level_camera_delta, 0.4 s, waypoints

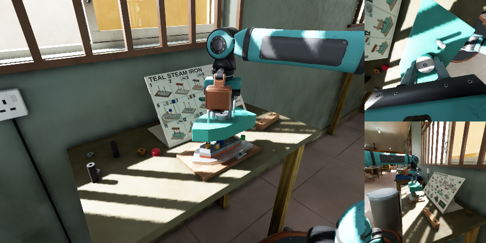R 120 285 622, 0 100 0, 96 0 -28, 44. Camera 448, -2 44 90, 100 5 0

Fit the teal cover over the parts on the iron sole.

R500563500500500500490
